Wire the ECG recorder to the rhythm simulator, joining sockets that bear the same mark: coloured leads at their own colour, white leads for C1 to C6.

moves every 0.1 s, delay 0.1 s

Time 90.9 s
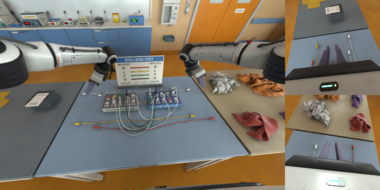C544 R598593370564576507510500401024e589522303 L421593353436577495491499600024e426520296 E496546

B550500503
B548500503
B538500502
B523500501
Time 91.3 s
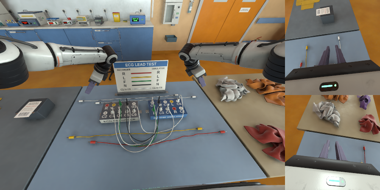C545 R598594370564576506510500400024e589522302 L421594352436577494491500600024e426520295 E496546

hold
hold
hold
hold
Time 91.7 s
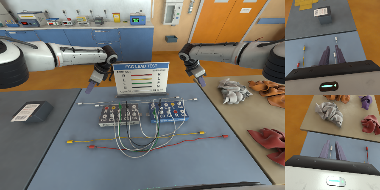C544 R598594370564576506510500400024e589522303 L421593353436577494491500600024e426520296 E496546

hold
hold
hold
R501513499 L501514500
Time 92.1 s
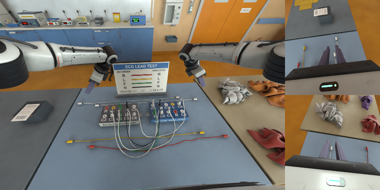C544 R598594370564576506510500400024e589522302 L421593353436577494491500600024e426520295 E496546

R502528499 L502528501
R503538499 L502538501
R502539499500501500500 L503540502
R502535498 L502536501500501500500
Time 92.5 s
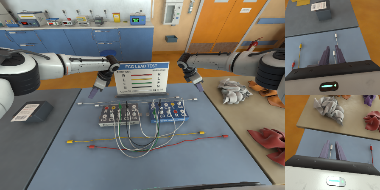C544 R599608369564576506509500400024e588530303 L422608353436577494490500600024e429529297 E496546

R502528499 L502529501
R501518499 L501518500
R500509500 L501509500e504503501
Re498499501
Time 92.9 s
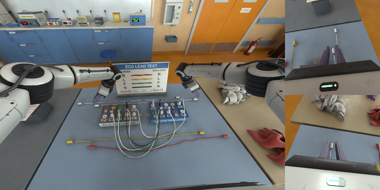C544 R600617369564576506509500400024e587535304 L422617353436576494491500600024e432535297 E496546

R500501500
hold
hold
hold
